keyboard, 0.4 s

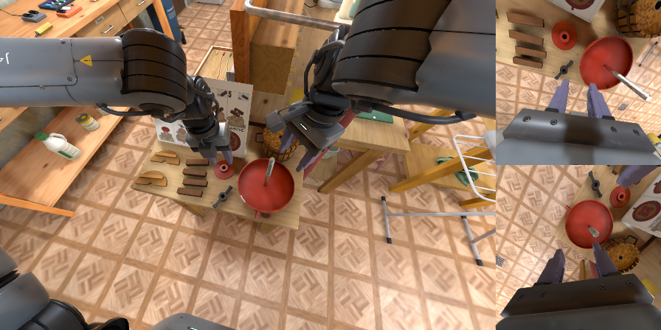R 107 335 197, -11 99 -7, -54 0 84, 54. L -74 413 233, 15 99 -3, 99 -15 -5, 36. Base. Camera 645, 0 89 46, 100 0 0

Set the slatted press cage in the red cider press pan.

R> d16 f29 w39 k2 e35 j5 x27 L> d25 f15 w34 i8 j2 x9
